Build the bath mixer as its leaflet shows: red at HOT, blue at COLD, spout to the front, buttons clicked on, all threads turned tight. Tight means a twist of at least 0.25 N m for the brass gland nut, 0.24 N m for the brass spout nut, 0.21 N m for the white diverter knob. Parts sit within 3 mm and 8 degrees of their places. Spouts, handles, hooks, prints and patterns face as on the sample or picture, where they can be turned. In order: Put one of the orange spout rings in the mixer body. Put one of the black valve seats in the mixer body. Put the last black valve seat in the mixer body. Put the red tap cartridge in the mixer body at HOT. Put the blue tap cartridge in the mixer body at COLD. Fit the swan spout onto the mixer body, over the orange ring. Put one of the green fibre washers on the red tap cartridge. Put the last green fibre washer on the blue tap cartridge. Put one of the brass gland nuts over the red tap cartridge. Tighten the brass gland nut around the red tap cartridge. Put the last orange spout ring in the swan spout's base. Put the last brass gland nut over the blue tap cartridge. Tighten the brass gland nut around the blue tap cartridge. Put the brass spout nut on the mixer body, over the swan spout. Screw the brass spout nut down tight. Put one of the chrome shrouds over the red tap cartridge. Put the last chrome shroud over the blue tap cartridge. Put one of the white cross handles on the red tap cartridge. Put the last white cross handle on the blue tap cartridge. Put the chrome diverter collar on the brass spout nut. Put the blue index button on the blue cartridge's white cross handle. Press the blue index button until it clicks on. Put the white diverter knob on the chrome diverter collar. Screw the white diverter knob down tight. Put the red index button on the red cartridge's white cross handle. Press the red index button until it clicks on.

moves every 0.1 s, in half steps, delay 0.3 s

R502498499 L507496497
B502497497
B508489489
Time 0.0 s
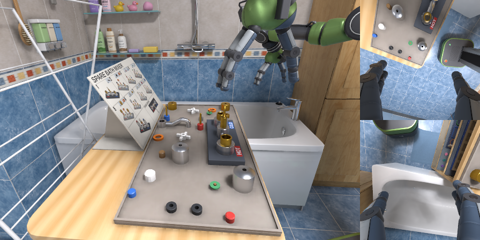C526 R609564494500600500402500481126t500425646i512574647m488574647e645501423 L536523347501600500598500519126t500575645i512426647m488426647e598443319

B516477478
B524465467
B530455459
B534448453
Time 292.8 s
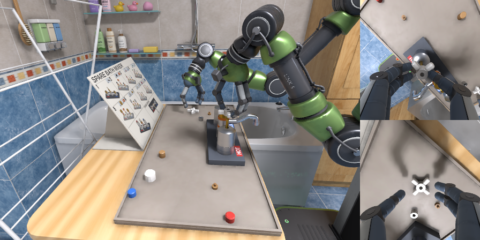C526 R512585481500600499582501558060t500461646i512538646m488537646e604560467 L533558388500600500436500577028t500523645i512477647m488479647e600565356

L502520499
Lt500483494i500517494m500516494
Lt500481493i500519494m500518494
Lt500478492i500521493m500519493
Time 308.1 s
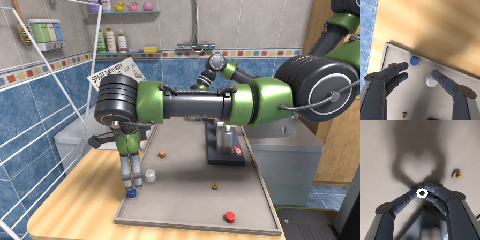C526 R520593457500600500586500552012t500486645i512516646m488516647e616568457 L467585353500600500481500598047t500532645i512468647m488469646e557525339

R505410490500498500500
R507382480500494500500
R514364463500490500500i500496499m500493498
R523360442500486500500
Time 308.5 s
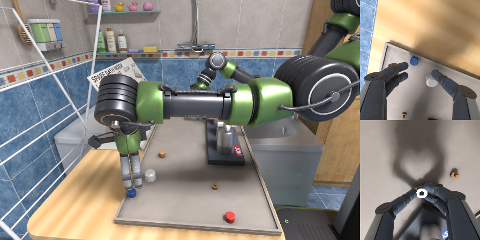C526 R520589457500600500586500552012t500486645i512516646m488515647e614567457 L467585353500600500481500598047t500532645i512468647m488469646e557525339

R530366418500482500500t500507498
R538378398500478500500t500508497m500492497
R544398380500476500500i500495498
R548416368498474501500
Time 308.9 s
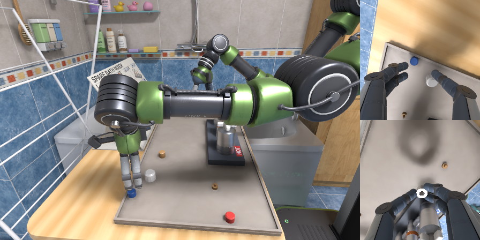C526 R521570451499600500583501556012t500487645i512515646m488515647e606563455 L467585353500600500481500598047t500532645i512468647m488469646e557525339

R552434358498472505500
R554452355497470508500
R549470370498472505500
R540488392500476500500
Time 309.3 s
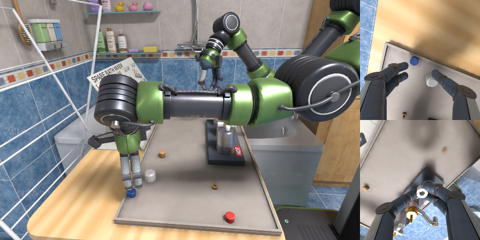C526 R528554433499600500575501566011t500487645i512515646m488515647e602560448 L467585353500600500481500598047t500532645i512468647m488469646e557525339

R527504430502482493500
R515512460
R507512484500496494500
hold
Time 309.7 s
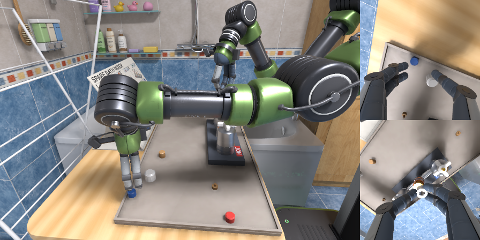C526 R534550414496600499565503576011t500487645i512515646m488515647e603560440 L467585353500600500481500598047t500532645i512468647m488469646e557525339

R504502500499500498500
R503500501
hold
hold
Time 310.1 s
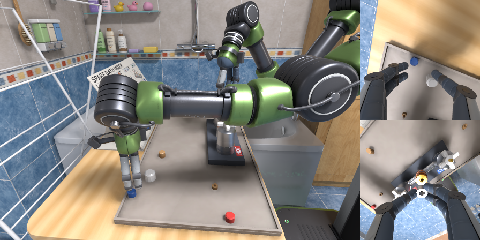C526 R535551410500600500563500578011t500487645i512515646m488515647e603560439 L467585353500600500481500598047t500532645i512468647m488469646e557525339

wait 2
R500504504501500497500
R497512508
R495520508500500496500
R497526508
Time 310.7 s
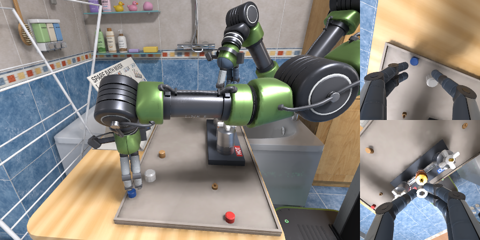C526 R535552410500600500563500578011t500487645i512515646m488515647e603560439 L467585353500600500481500598047t500532645i512468647m488469646e557525339

R498526505501500497500
R501524504
R501522502t500507498m500491497
R503522501
